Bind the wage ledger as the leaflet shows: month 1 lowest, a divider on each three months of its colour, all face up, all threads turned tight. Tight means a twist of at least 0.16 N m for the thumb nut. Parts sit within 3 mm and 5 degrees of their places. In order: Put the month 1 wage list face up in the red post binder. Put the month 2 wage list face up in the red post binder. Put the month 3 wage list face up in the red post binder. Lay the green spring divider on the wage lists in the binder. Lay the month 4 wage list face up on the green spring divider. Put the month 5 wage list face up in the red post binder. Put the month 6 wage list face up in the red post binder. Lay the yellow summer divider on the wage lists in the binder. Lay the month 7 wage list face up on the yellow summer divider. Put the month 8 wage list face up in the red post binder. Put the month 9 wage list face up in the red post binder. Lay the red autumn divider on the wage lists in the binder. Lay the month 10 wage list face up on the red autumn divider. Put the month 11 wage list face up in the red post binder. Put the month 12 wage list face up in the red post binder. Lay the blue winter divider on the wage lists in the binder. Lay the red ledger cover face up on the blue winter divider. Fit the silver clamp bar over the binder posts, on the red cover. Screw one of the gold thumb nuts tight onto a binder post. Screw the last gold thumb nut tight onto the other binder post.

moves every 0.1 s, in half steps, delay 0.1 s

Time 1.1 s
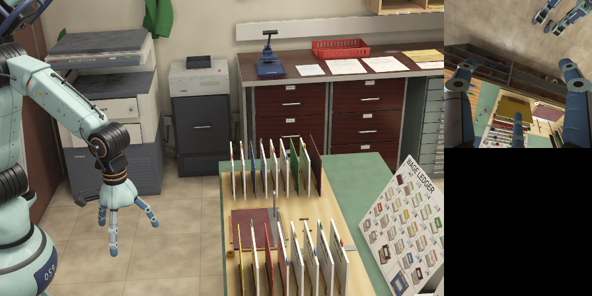C526 R424686528499600500514500599142t500418647i571541647m429541647e358586568

hold
R502492501
R503476499e500478500
R503460499e501456498
R505452499499500497500e502444497
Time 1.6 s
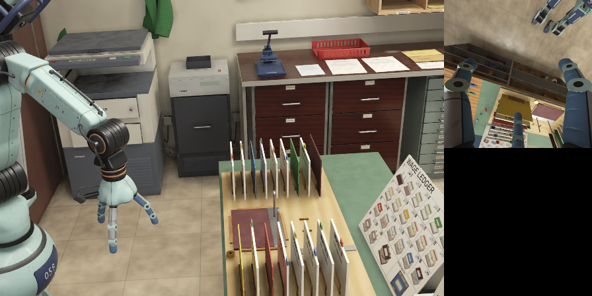C526 R425679528500600500514500599142t500418647i571541647m429541647e357582568

R504466500500500500500e503450495
R497480501e506462494
R493496500501500503500
hold
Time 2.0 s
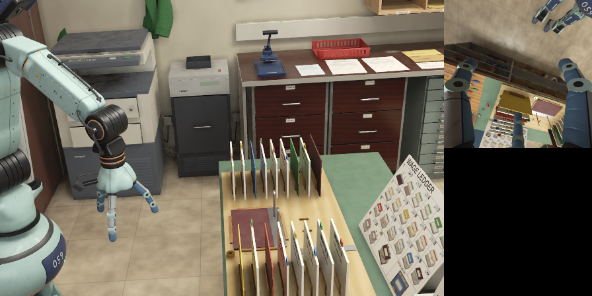C526 R425676528499600501514500599142t500418647i571541647m429541647e358573567

R495502501
hold
hold
hold
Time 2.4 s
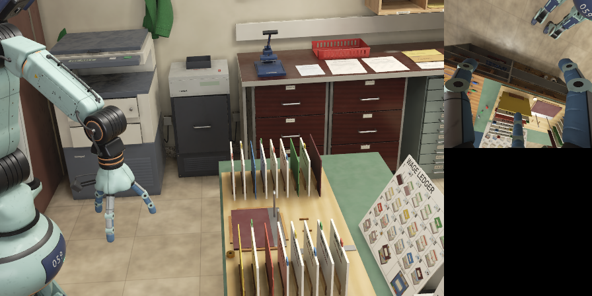C526 R424676528499600500514500599142t500418647i571541647m429541647e358574567

B504503501
B510508503
B517513505
B523518508
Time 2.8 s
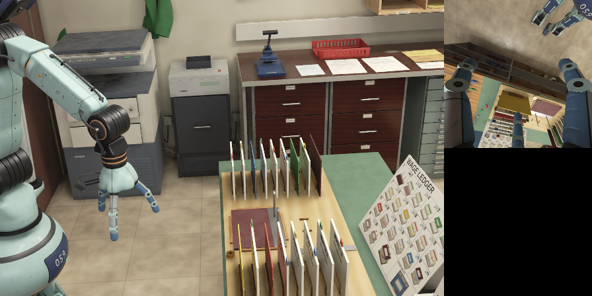C526 R428676531499600501513499599142t500418647i571541647m429541647e362574570

B528523509
B533528511
B537530512
B541533513
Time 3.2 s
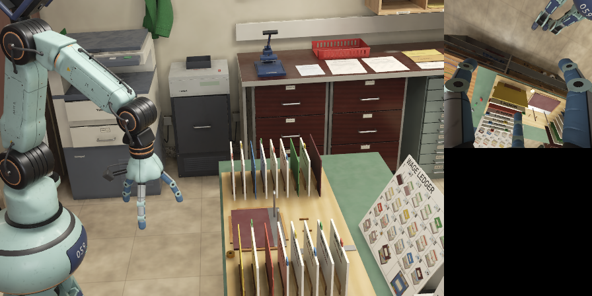C526 R445676544499600500510500600142t500418647i571541647m429541647e378574580

B544535514
B546537515
B546538515
B545538515
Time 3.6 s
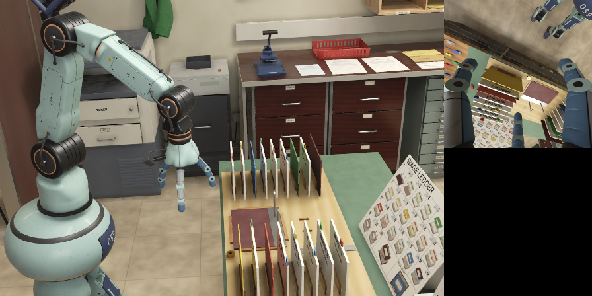C526 R469676562499600500505500600142t500418647i571541647m429541647e399574595

B544536514
B542534514
B539532513
B535528511
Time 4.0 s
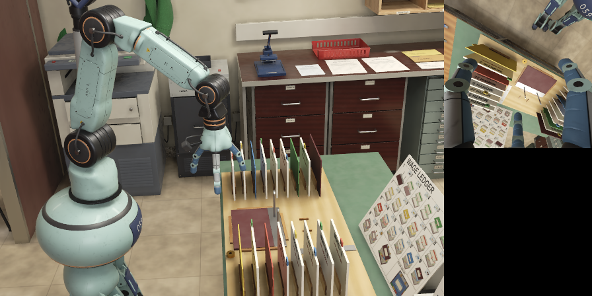C526 R490676580499600500501500600142t500418647i571541647m429541647e419574611

B531524510
B526521509
B520517507
B514511504
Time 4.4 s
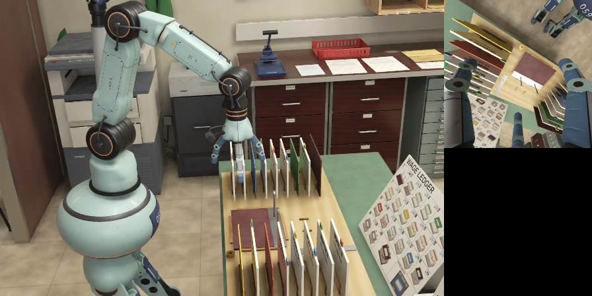C526 R502676592499600500498500600142t500418647i571541647m429541647e431574621

B507506502
hold
hold
hold
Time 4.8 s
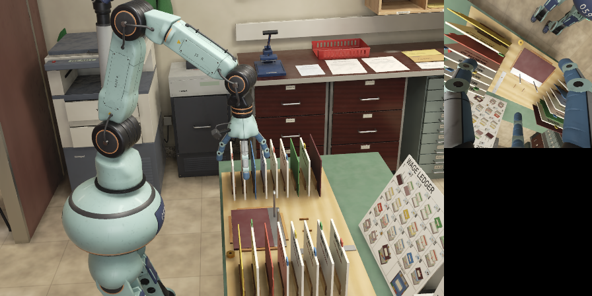C526 R504676594499600500498500600142t500418647i571541647m429541647e432574622

hold
hold
R501502498498506499500t500512500i490494500m510494500
R500504496498514496500
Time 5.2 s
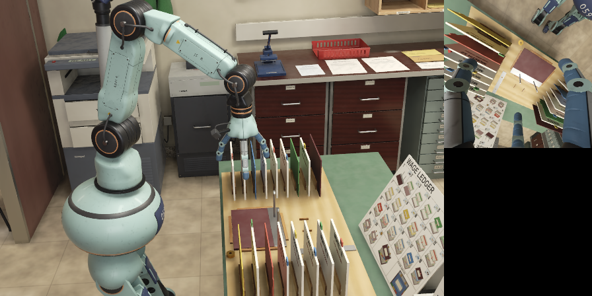C526 R504676594499600500500500600142t500420647i569540647m431540647e432574622

R504504493496524495500t500511500i491495500m509495500
R506504490494530494500t500507499i491495499m509495499
R506506490493532492500t500506500i491495500m509495500
R504506489492534491500t500505500i491495500m509495500
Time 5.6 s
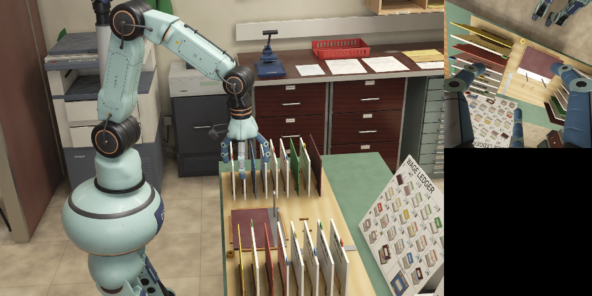C526 R505677592503600496520504598114t500434647i556532647m444532647e431574623

R504508489492536491500t500506500i490494500m510494500
R505508487493536492500t500507500i490494500m510494500
R505508487493534492500t500508500i490494500m510494500
R504508486493534492500t500508500i490494500m510494500
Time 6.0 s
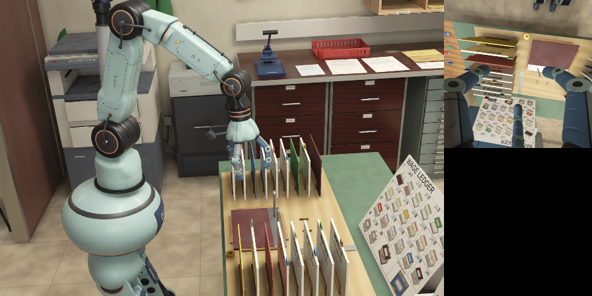C526 R506679589508599488546507589091t500442647i545526647m455526647e431573623

R504508486494536490500t500508500i490494500m510494500
R504508486494536490500t500508500i490494500m510494500
R504508486494534490500t500508500i489494500m511494500
R504508486494534490500t500511500i489494500m511494500
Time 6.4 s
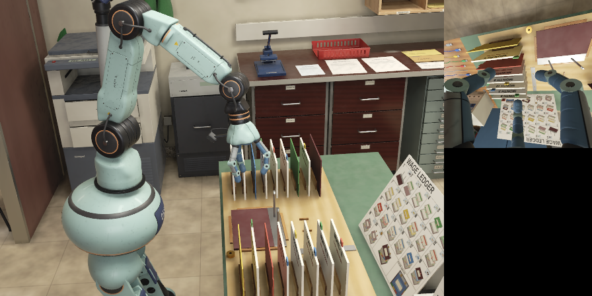C526 R507680585511598482568506573068t500451647i533519647m467519647e431574623

R504508486494536490500t500512500i489494500m511494500
R504508486494534490500t500512500i489494500m511494500
R502508485494534490500t500512500i495497500m507496500
R502510485495536488500t500513500i495497500m505497500
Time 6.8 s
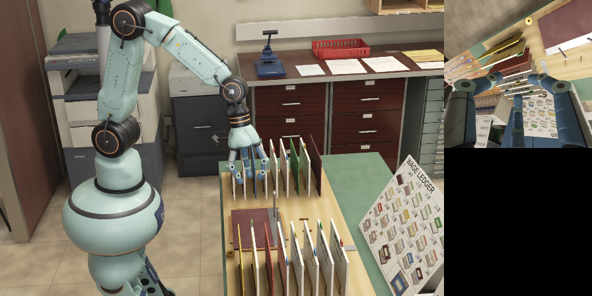C526 R508682581513596473587502549038t500467647i521512647m479512647e432574623

R502510485495536488500t500513500i496498500m504498500
R502508485497534489500t500502499i495497498m505497498
R500510484497534489500t500509496i485492493m514492493
R500510484495534488500t500504499i496497498m504497498
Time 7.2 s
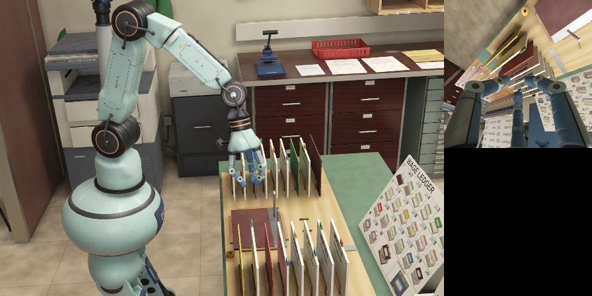C526 R508684578513594468596496528024t500475646i516509645m485509645e434574622

R500510484495534488500t500512497i489494495m510494495
R500512484495536488500t500516494i485491491m515492491
R500512484495536488500t500499501i503502502m497502502
R500512484495534488500t500493503i511506505m489507505
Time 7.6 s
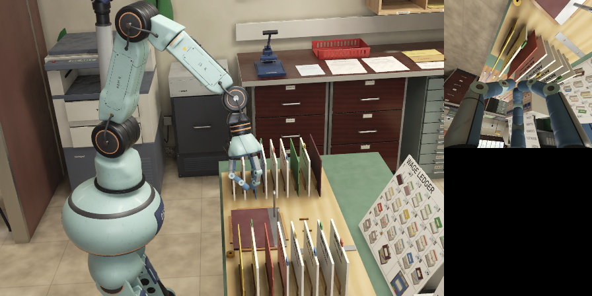C526 R508687574512591461599488502000t500489642i506502641m494502641e437575622

R500514484496534486500
R498514483496534486500t500496502
R498514483496534486500
R498514483495534488500i501501501
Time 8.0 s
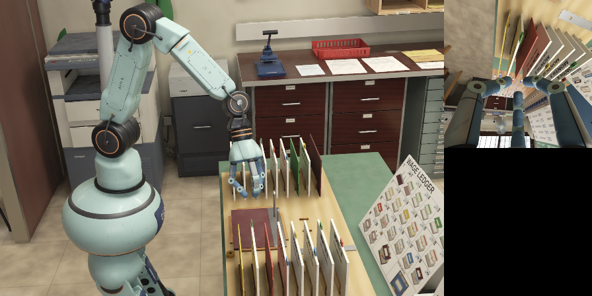C526 R508690571511589456595477477024t500480646i517510646m483510646e440577621

R498516483495534488500
R497518485495534485500
R497520485495534485500
R497522485495534485500
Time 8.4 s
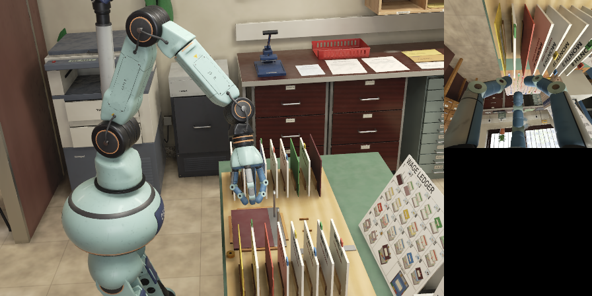C526 R507693567507586450583467455025t500480646i518510647m482510646e444579619

R498524483495534485500
R497528485495534485500
R497534485495534485500
R496542486495532485500
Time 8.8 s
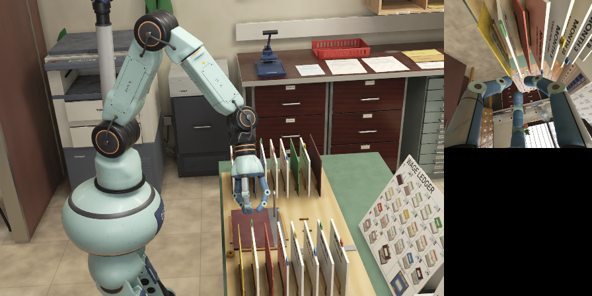C526 R507699563503584445565457437025t500480646i518510647m482510646e451582617

R495556488495528488500
R496566491496522491500
R499558495497512494500
R498544499
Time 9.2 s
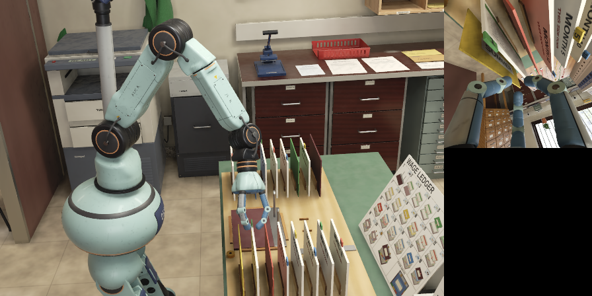C526 R506712561500582443551450429025t500480646i518510647m482510646e460589614

R499524502
hold
hold
hold
hold
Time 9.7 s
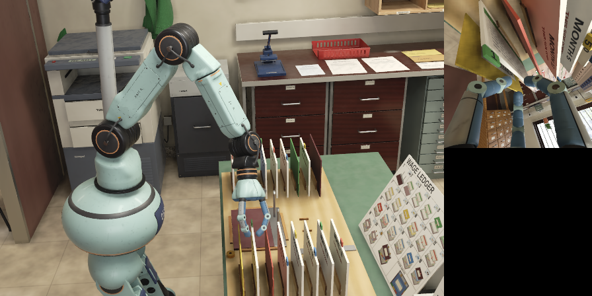C526 R506715561500582442551450430025t500480646i518510647m482510646e462590613

hold
R503512495
R507524492i499500500
R505530496t500505498i493496497m505497498
R503530499t500502500i498499500m502499501
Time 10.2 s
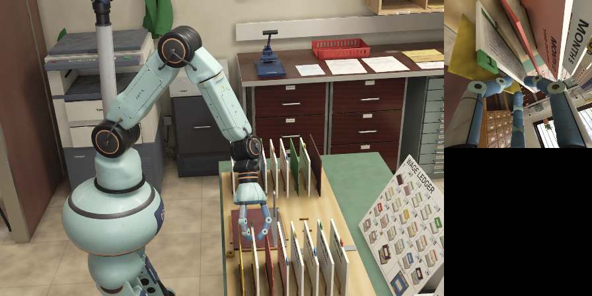C526 R507719560500582442551450430023t500480646i516510646m483510646e465593612

R500528500t500506498i492495496m507496497
R500524500t500498501i502501501m498501501
Rt500499501m499500501
R500504500
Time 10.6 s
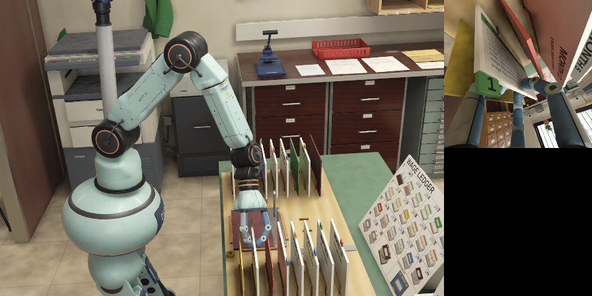C526 R507724560500582442551450430018t500482646i514508645m485509646e469596611

hold
Rt500505500i497498501m504498500
hold
Rt500505500i496498500m505497500
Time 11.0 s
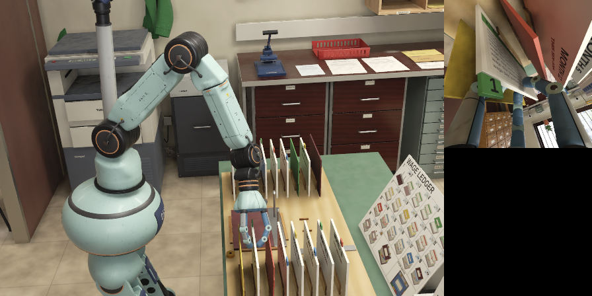C526 R507724560501582442551450430015t500485647i514508647m486508647e469596611

Rt500505500i495497500m504497500
Rt500505500i495497500m504497500
Rt500505500i499500500m505497500
Rt500506500i500500499m501500500
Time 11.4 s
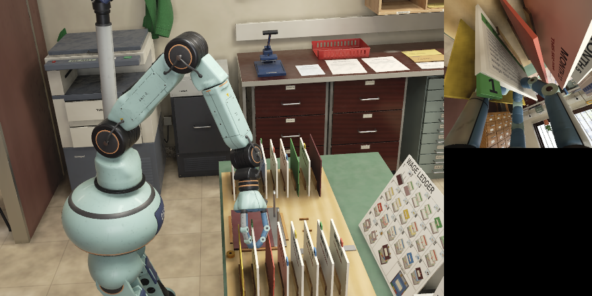C526 R507724560501582442551450430008t500489647i511507648m490505647e469596611

R500500500t500507499
Rt500505497i491494496m507497496
Rt500512492i479488488m518490489
Rt500520486i470482479m526485480
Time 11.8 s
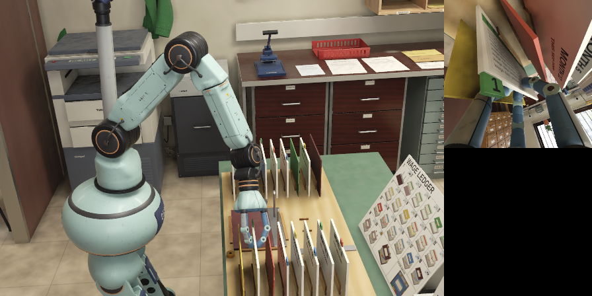C526 R507724560501582442551450430003t500492647i512507648m493503646e469596611

Rt500522485i469482476m527485478
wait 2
R500478500
R502456501
R500432504
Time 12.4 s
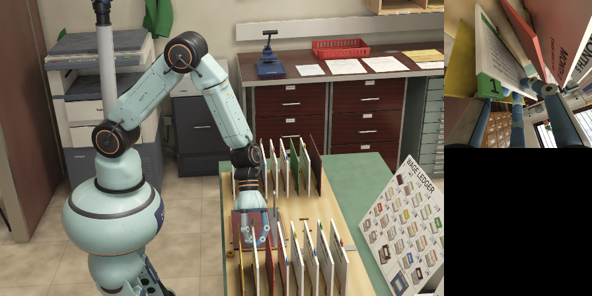C526 R507721560501582442551450430001t500493646i511506647m495502645e466593612

R500414512
R499404525
R499404537
R500402544
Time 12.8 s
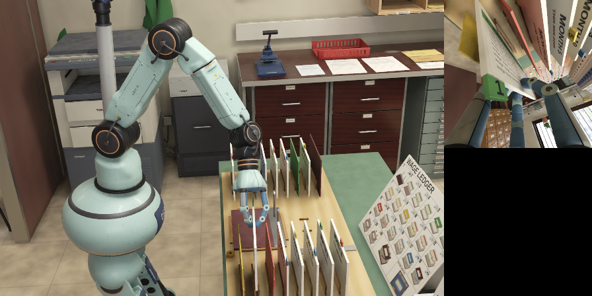C526 R507700565501582442551450430001t500493646i510506647m494501645e452583618

R500402544
R500402544
R502406540503500499500
R511420537512496488500
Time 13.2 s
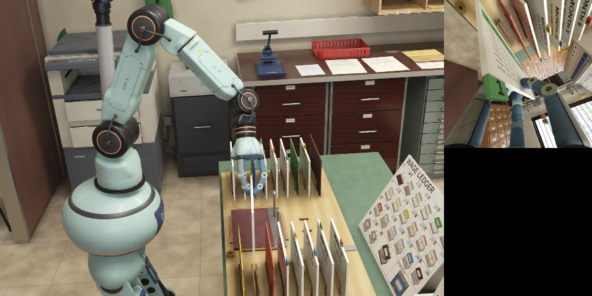C526 R507682573501582443551450430001t500493646i510506647m494501645e438576625

R520442530519494479500
R523464520522492474500
R526480515521492473500
R527490513520492470500
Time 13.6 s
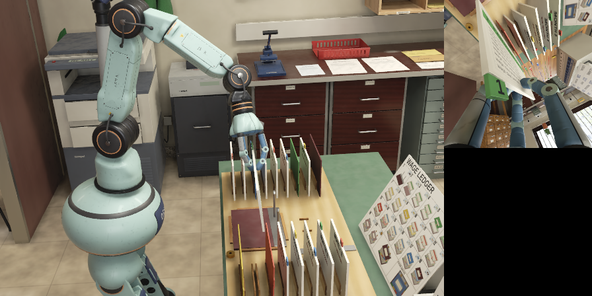C526 R511671580517588455547453425001t500493646i510506647m494501645e427572626

R527498513518492469500
R526504515516492468500
R528510516515492467500
R528516519511494465500
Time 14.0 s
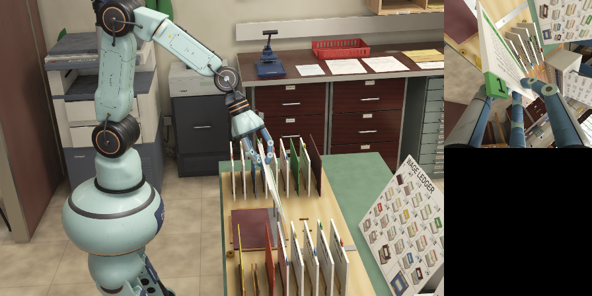C526 R518671583540586468540453421001t500493646i510506647m494501645e423572627

R528522519509494464500
R529526522508494463500
R528530523506496462500
R527536529506496462500
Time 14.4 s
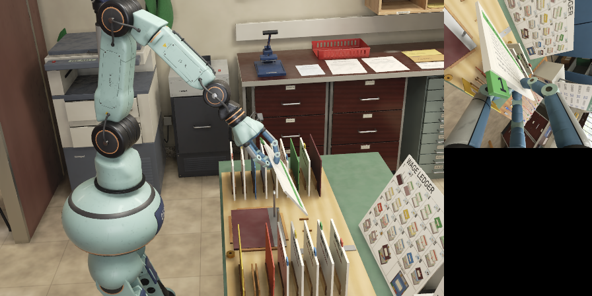C526 R525676588562575476530449420001t500493646i510506647m494501645e426572625

R527540534505498464500
R528544544503502463500
R526548550502508462500
R521554559500512465500
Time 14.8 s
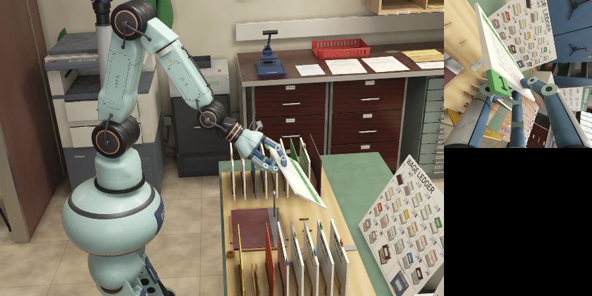C526 R532684596580555477515445418001t500493646i510506647m494501645e440576623

R515558566496516467500
R502558573493520468500
R488558576490520469500
R467558576489520471500
